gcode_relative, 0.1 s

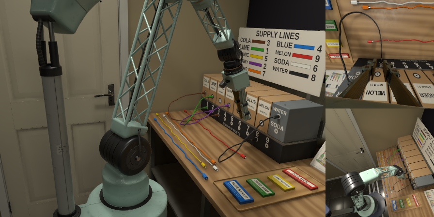R 236 -648 202, -3 -35 -94, 99 -12 1, 25. Base. Camera -791 156 638, 89 -32 -32, -33 -94 2

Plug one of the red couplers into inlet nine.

G91 G1 X-2.0 Y2.4 Z-4.7 A-0.2 B-0.1 C-4.2 S24.9
